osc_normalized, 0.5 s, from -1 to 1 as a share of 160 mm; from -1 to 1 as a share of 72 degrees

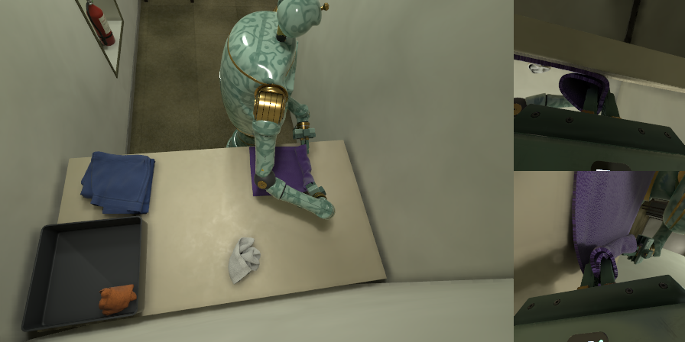R 319 -309 37, -22 79 -58, -58 37 73, 6. L 295 -125 27, 25 -89 -37, 96 27 0, 8. Base. Camera 20 -831 1186, 3 43 -90, 99 14 10

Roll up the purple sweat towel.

[0.000, 0.000, 0.000, -0.003, 0.002, -0.003, 0.94, -0.003, 0.001, 0.002, 0.000, 0.000, 0.000, 0.94, 0.000, 0.000, 0.000]
